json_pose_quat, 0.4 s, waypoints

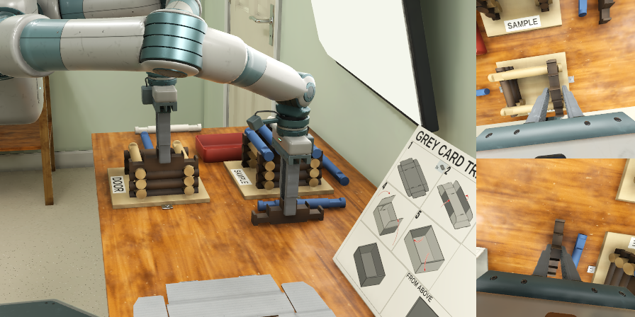R 640 -376 34, -1 0 -100, 0 100 0, 23. L 397 -200 107, 0 0 -100, 0 -100 0, 34. Base. Camera 218 -1682 620, 22 92 -33, 97 -22 2
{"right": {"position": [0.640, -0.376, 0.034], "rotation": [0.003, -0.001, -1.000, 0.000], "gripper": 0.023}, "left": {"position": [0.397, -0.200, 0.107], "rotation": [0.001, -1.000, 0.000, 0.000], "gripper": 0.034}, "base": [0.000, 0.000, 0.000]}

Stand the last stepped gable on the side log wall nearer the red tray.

{"right": {"position": [0.640, -0.375, 0.041], "gripper": 0.000}, "left": {"position": [0.397, -0.199, 0.135], "rotation": [0.000, -1.000, 0.000, -0.001]}}
